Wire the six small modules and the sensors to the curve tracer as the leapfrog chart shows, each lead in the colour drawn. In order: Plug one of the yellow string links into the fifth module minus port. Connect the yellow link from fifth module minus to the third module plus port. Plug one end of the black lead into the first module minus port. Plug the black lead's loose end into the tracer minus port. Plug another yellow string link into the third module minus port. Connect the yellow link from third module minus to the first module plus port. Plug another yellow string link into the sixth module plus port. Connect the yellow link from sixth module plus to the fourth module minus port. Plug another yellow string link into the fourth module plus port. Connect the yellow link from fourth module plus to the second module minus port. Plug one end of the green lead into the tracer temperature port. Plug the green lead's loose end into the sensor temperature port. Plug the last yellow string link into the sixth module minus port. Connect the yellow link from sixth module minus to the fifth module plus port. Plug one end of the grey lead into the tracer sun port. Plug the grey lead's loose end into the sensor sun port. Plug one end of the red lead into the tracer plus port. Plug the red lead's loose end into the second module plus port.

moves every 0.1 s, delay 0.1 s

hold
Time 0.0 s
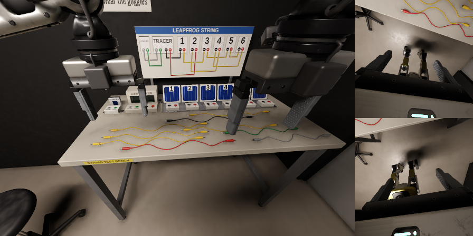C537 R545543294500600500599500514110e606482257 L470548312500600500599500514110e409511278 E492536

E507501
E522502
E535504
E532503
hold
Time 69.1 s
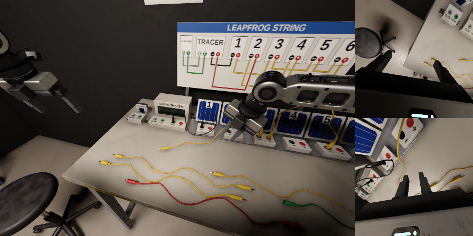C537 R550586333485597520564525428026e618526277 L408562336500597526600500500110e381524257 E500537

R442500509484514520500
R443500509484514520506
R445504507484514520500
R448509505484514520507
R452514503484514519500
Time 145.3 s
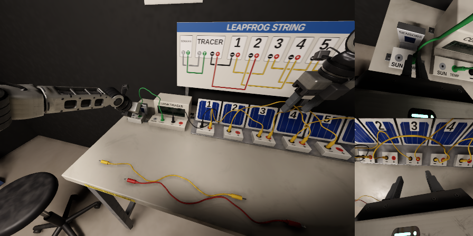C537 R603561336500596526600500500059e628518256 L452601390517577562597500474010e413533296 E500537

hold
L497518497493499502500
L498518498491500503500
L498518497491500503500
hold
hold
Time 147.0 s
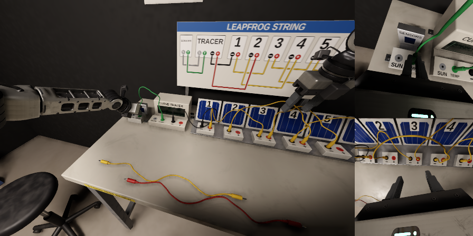C537 R603560336500596526600500500059e628518256 L452601390518572567597500474010e411533295 E500537

L497518494503500499500e491515496
L497518494502499499500
hold
hold
L498513497497500501500
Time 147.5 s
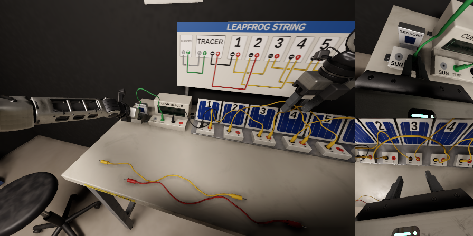C537 R603560336500596526600500500059e628518255 L452602389520565573597499474011e407537292 E500537

hold
hold
hold
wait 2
L498509498
L499504499498500501500
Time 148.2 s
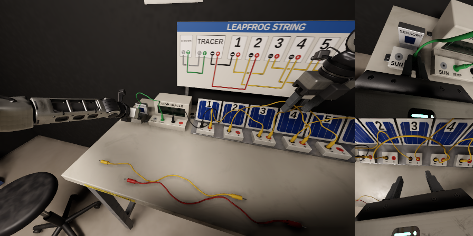C537 R603560336500596526600500500059e628518255 L452602389520565573597500474010e407537292 E500537

L500500499500500501500
L500496500501499500500
hold
hold
R497502496498498499500 L500496500501500500510
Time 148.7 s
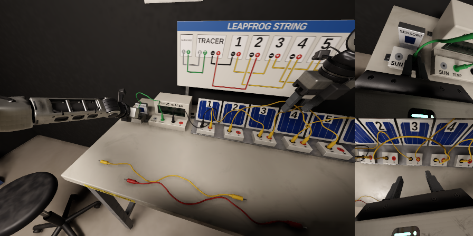C537 R603560336500597526600500500059e628518255 L453602388519565573597500475010e407537291 E500537

R492505492496495497500 L500497500500500500516
R484510485493490494500 L500497499
R477514479490486492500 L499501497
R469517474487482490500 L498497494
R465519470485480488500 L496491488
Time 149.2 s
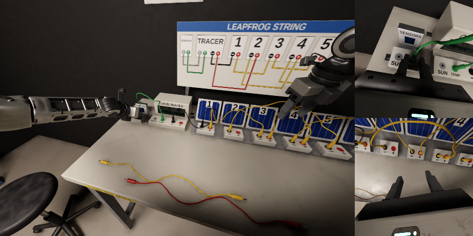C537 R596564330505598517599493514059e627516257 L452601388519565573597500475026e407537291 E500537

R462520469484479487500e481484525 L491483480499500500500
R460520470483478488500e475482530 L486478473496499501500
R459519470483478488500 L478474468492497501500
R459520470484479488500 L471472464489495501503
R459520471484479488500 L465471462486495502500
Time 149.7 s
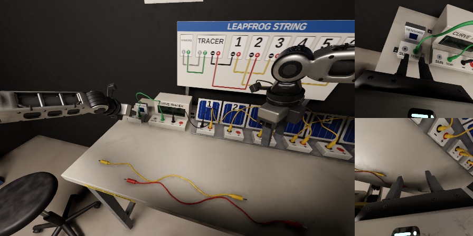C537 R576575314526596494582481555059e616509272 L446591376517569570597499477026e397529282 E500537

R460519472484479488497 L462471460484494502505e480481469
R461520473484479488500 L461471460483494502500e483484470
R463521474484480489492 L461471460483493502512
R466522477484480489500 L461471460483493502500
R469522480486481489496e442516525 L461470460483494502510
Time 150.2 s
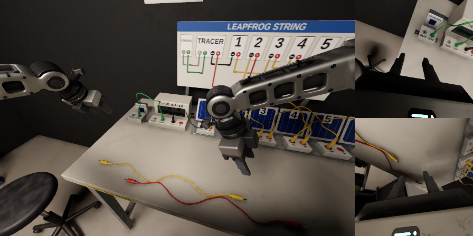C537 R555586299553583482550487586049e589509293 L426575355507586550599498489047e386521266 E500537

R476522484489484491500 L464473463485494502500
R483521488491489494500 L470476468487495502503
R491518493495494497500 L479483478490496501500
R497515497498497499500 L487490487493498501500
R499511500 L493496494
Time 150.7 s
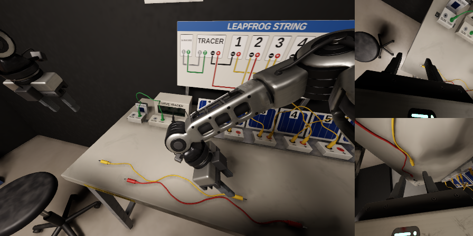C537 R543596291569571483525499597045e566518302 L409562338501596529600499499060e382520256 E500537

R500507501 L498498498
L500499500500499500500
L500500500
R500500500
hold
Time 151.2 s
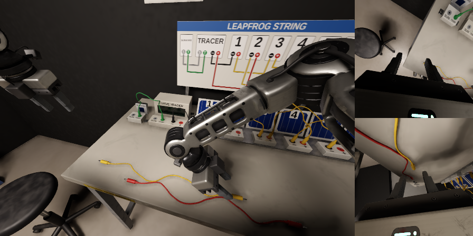C537 R543600291569570483524500597045e565520303 L408560336500597526600500500060e382520256 E500537

R501501500500500500492 L500500500e500495501
R505505499
R510510497500501500488
R516516496
R519519496500501500500
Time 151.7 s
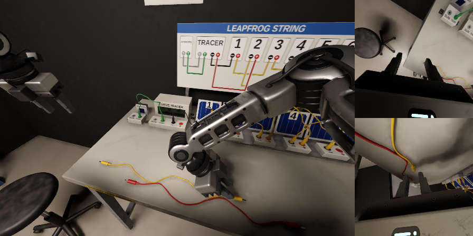C537 R546604291569570482525500597025e566523303 L408562336500597526600500500060e382520256 E500537

R515517496
R509513497
R504509499
R503506500
R502503500
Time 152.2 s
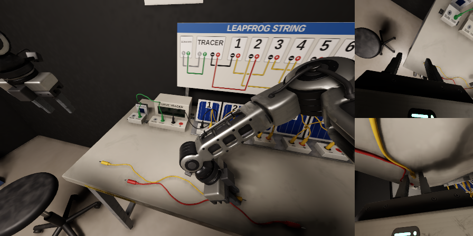C537 R552611289569570482526500597025e570527304 L408562336500597526600500500060e382520256 E500537

hold
hold
R500501499500500500475
hold
hold
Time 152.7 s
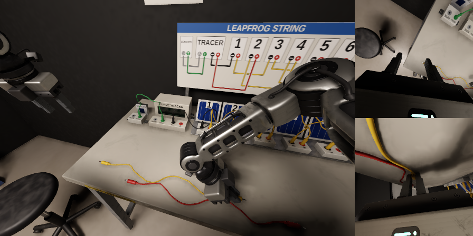C537 R552612289569570482526500597009e570527304 L408562336500597526600500500060e382520256 E500537

hold
hold
hold
R500497500
R502491501501501501500
R507483502503502502500
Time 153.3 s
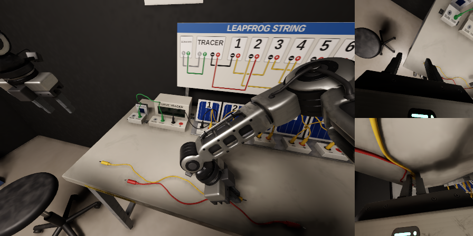C537 R552611289569571482526500597010e570527304 L408562336500597526600500500060e382520255 E500537

R515477503505504503500
R527472505509508505500e542468482
R539470507514512508500e558465469
R548471509517514509500e572470455
R554474510518515510500e577481441
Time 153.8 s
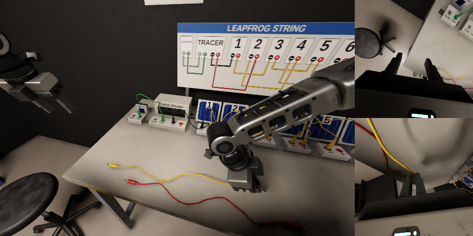C537 R566597292558580486540487591010e589514295 L408562336500597526600500500060e382520255 E500537

R557479511519516510500
R558485511519515510500
R557492510517514509500
R555497510516513509500
R553500510515513508500
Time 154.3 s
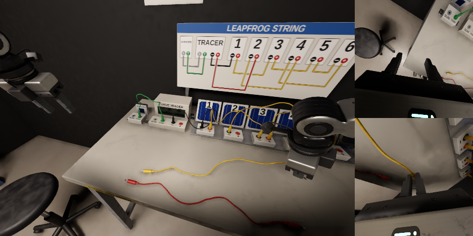C537 R596589298539592502567471569010e627516257 L408562336500597526600500500060e382520256 E500537

R552501510515512507500
R553502510515512507500e505558448
R559501511516514508500e498541453
R566500510517515509500e494525459
R567499511518515509500
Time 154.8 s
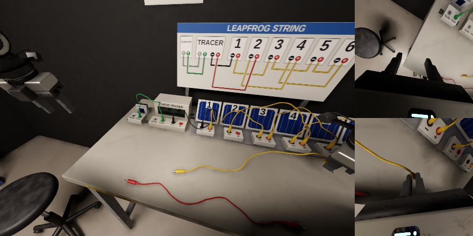C537 R625589303525594522585468541010e635546226 L408562336500597526600500500060e382520256 E500537

R567499512518516510500
R566499513518516510500e495515487
R566499514519515510500e497511495
R566500515520515510500e499507502
R566501516519516510500e501502509
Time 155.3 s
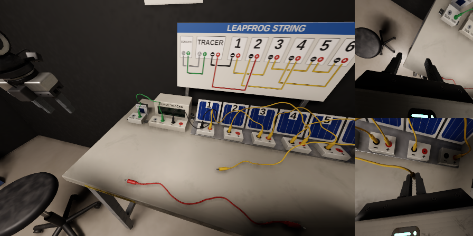C537 R663589311516585549598480502010e632555216 L408562336500597526600500500060e382520256 E500537

R563503518519516510500e504496517
R557504520517515509500
R546505521514511507500
R535506521510508505500e507469531
R524506517505505502500e505463529
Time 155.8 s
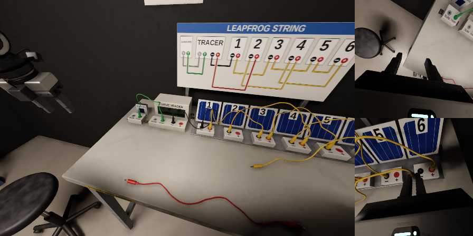C537 R688592320516573567598499478010e634550225 L408562336500597526600500500060e382520256 E500537

R515507513502503499500e502469527
R506508509
R503506504
R501504501
R500503500
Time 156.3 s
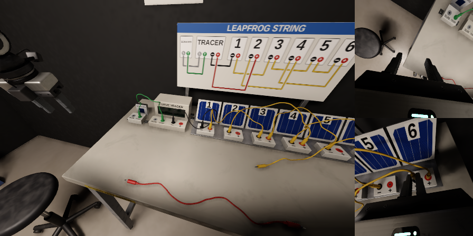C537 R693596325518571569597500475010e635538236 L408562336500597526600500500060e382520256 E500537

hold
hold
hold
hold
R500501500
R500502500
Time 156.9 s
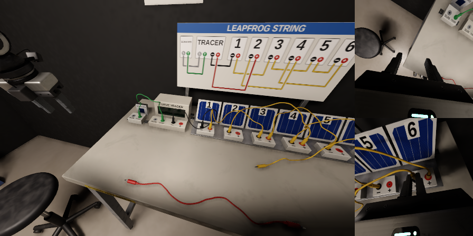C537 R693597325518571568597500475010e635538237 L408562336500597526600500500060e382520256 E500537

R500504500501500500500
R501506499
R501507499
R500509500
R500511500499501501500e499501507
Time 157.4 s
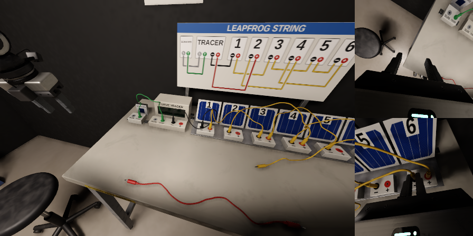C537 R693599325518570569597500475010e635538238 L408562336500597526600500500060e382520256 E500537

R501515498497501501500e499503508 Le499502500
R501518497496500501500
R501519497
R501517497498500500500
R501512496499500500500
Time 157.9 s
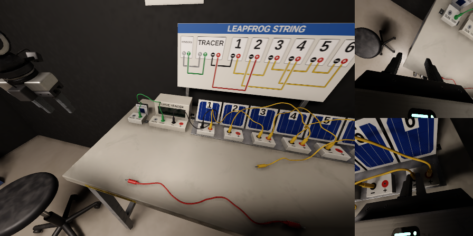C537 R694603325518570569597501474010e635539242 L408562336500597526600499500060e382521256 E500537

R501506498499500500500
R500499499499500500500
R500498500
hold
hold
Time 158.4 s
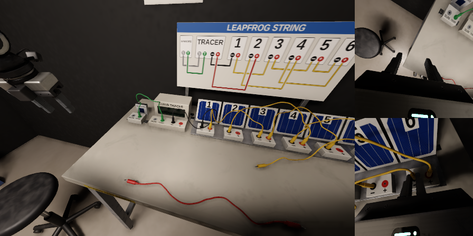C537 R693603325518570569597500474010e635539239 L408562336500597526600500500060e381520256 E500537

hold
R500500500
hold
hold
hold
R500499499500500500510
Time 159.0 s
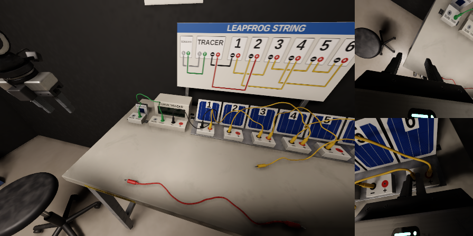C537 R693603325519569570597500474010e635539239 L408562336500597526600500500060e382520256 E500537

R500499499500500500516
R500499499
R499499498
R498494493
R496488487499500501500
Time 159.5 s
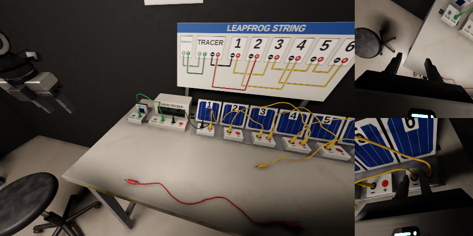C537 R693602324519569569597500474026e635539238 L408562336500597526600500500060e382520256 E500537

R491483482497501503500e501506469
R487481479495504506500e500505468
R482483479491507510500
R478487481487510514500
R474490484484512517500
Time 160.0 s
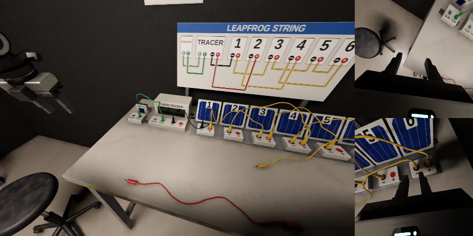C537 R687594315516576563595507468026e635541224 L408562336500597526600500500060e382521256 E500537

R471493485482513518500
R469492486481514519500
R467492487481514520500
R463493490482513520500
R460495494482513520500
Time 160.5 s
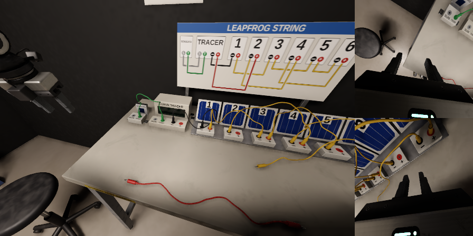C537 R672588307500594534579521442026e635539226 L408562336500597526600500500060e382520256 E500537

R456497500482514520500
R452499505482514521500
R448499508482513520500
R446499510482513520500
R443498511483513519500
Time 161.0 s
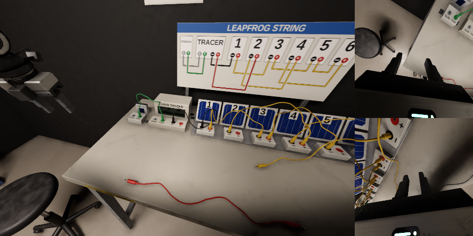C537 R645586307467594504549521416026e635537240 L408562336500597526600500500060e382520256 E500537

R440499512483513518504
R438501513485512517500
R438505514487511516508e496499517 Le500500500
R441511514489509513500
R445517513491507510505
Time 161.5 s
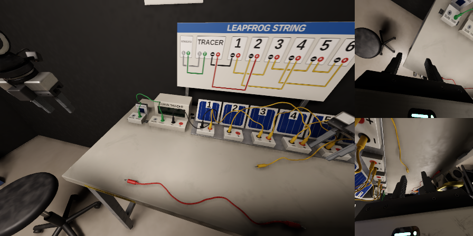C537 R616587313441580491526508404038e633537248 L408562336500597526600500500060e382520256 E500537

R456523510494505508500
R469523508496504505500
R483521505
R493516502500501501500
R498511500
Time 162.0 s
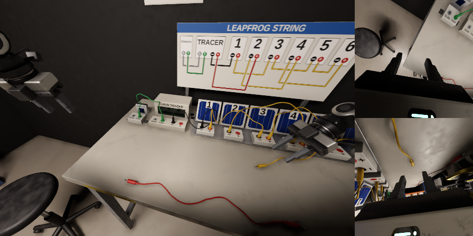C537 R596598318431571488517500402043e631540256 L408562336500597526600500500060e382520256 E500537

R500507500
hold
hold
hold
R495505499500500500494
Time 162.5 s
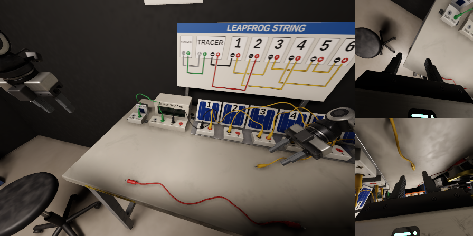C537 R595601318430571488517500401043e631541256 L408562336500597526600500500060e382520256 E500537

R489510498500500500482
R483516497
R481519497
R484518497
R491514498
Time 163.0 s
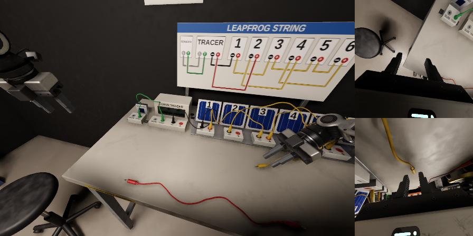C537 R589607317430571488517500401025e630542257 L408562336500597526600500500060e382520256 E500537

R495510500
R497506500
R499503500
hold
hold
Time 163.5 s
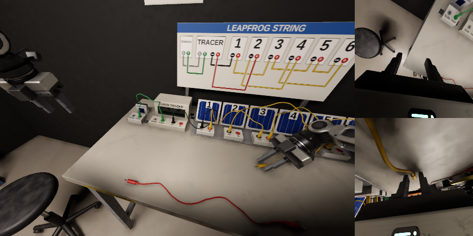C537 R586612317430571488517500401025e630543258 L408562336500597526600500500060e382520256 E500537

R500501500500500500474
hold
hold
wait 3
R500497500
R501492500500499499500
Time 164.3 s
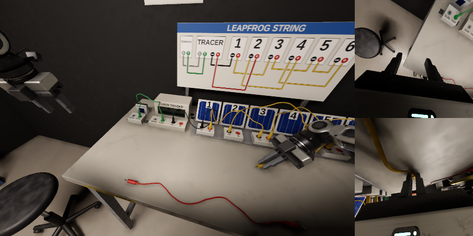C537 R586612317430570488517500401010e630544258 L408562336500597526600500500060e382520256 E500537

R504483500502498498500
R510477500505496495500
R519472500509493490500
R526469501512490487500
R533470501514488484500
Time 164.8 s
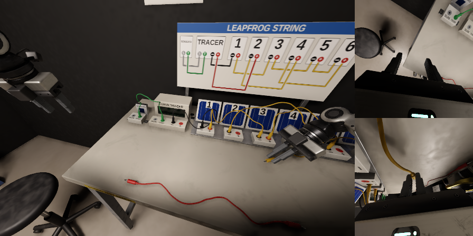C537 R592601317439579490525508404010e632540253 L408562336500597526600500500060e382520256 E500537

R538474501516487482500
R542480500517486481500
R546487498518486481500
R549494496518486481500
R552498494517486481500
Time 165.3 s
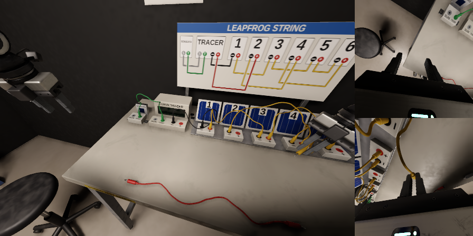C537 R614590317470595507553523419010e634537242 L408562336500597526600500500060e382520256 E500537

R553500493517486480500
R553500494517487480500e500507466
R553499496518487481500e499509467 Le499503500
R552497499518486481500
R548495504518486481500
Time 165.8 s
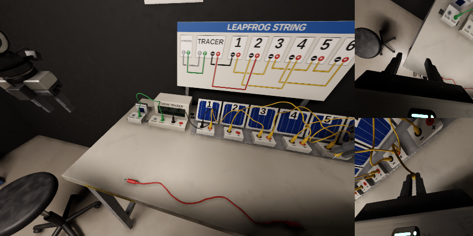C537 R643589314499594535580522443010e635540225 L408562336500597526600500500060e382521256 E500537

R546495510517487481500
R543492518517487481500
R539491524516488483500
R532494527513490486500
R525500528509493490500
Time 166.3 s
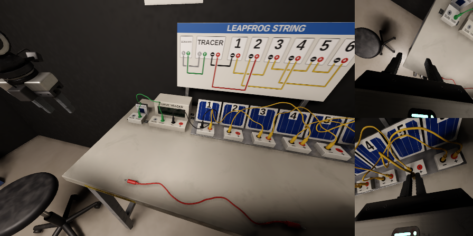C537 R666585322516576563595506469010e634541219 L408562336500597526600500500060e381521256 E500537

R516506525505496494500
R508512519
R502516509
R499518502
R499517498
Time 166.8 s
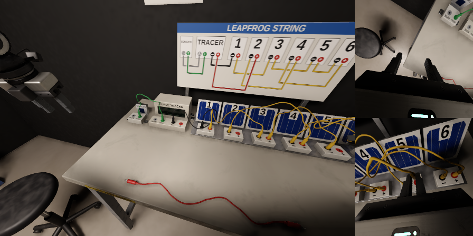C537 R672591331518571568597500474010e635540228 L408562336500597526600500500060e381521256 E500537

R498514497
R499510498
R499506499
hold
R500501500
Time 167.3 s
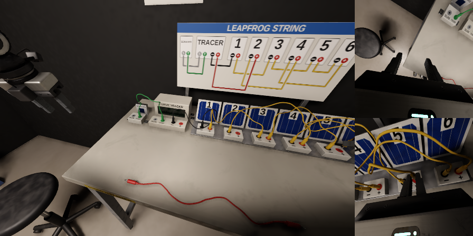C537 R671596331518571568597500474010e635540228 L408562336500597526600500500060e381521256 E500537

hold
hold
R500502500501500500500
R500503500
R500505499
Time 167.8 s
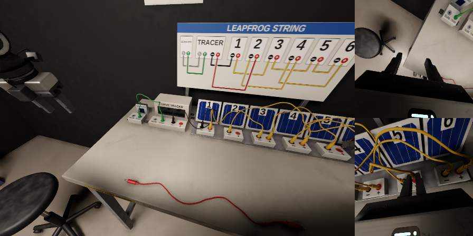C537 R671597331518570569597500474010e635540228 L408562336500597526600500500060e382521256 E500537

R500505499501500500500
R500506499
R500508499500500500500
R501512500497500500500
R501516499494500501500
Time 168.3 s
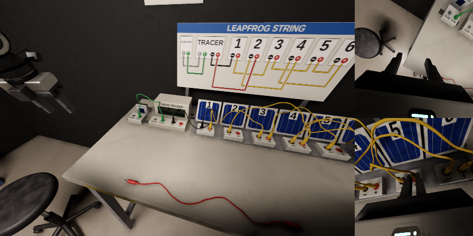C537 R671600330518570569597500474010e635540228 L408562336500597526600500500060e382521256 E500537

R502518498493500502500
R502519497493500502500
R502518496496500501500
R502515496499501500500
R501514496500501499500
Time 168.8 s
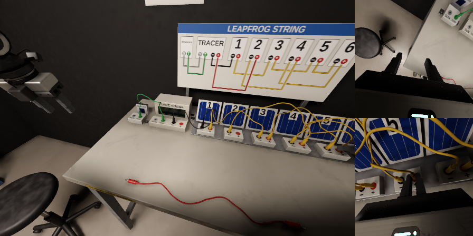C537 R672603331517572567597501475010e636540232 L408562336500597526600499500060e382521256 E500537

R501512496501500499500
R501506498500500500500
R501500499499500500500
R501498500
hold
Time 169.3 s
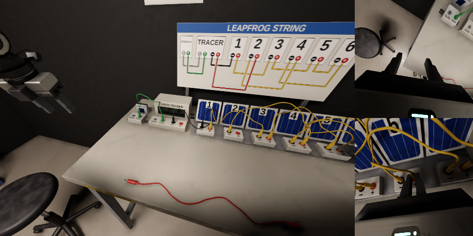C537 R671603330518569570597500475010e635540229 L408562336500597526600500500060e381521256 E500537

hold
R501499499501500500510
R501499499501500500516
hold
R499499498
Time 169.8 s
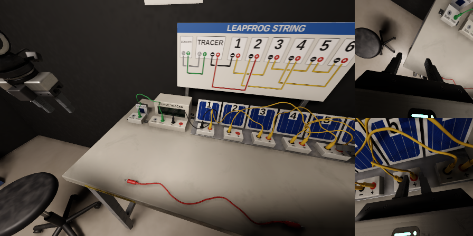C537 R672602330518569570597500475026e635540229 L408562336500597526600500500060e382521256 E500537

R498494492e498504488
R496487486499501500500
R492483479498503503500
R489481473496506507500
R486484470494510512500
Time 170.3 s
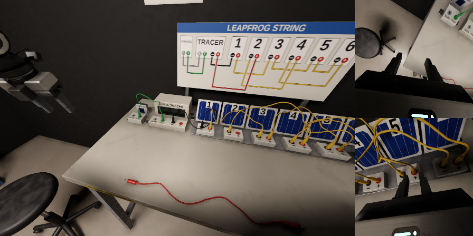C537 R669595321518572567595504470026e634541218 L408562336500597526600500500060e382521256 E500537

R483489470492513517500
R480492470490516520500
R479493470489517522500e497503489
R479494469489517522500
R479494469489518522500
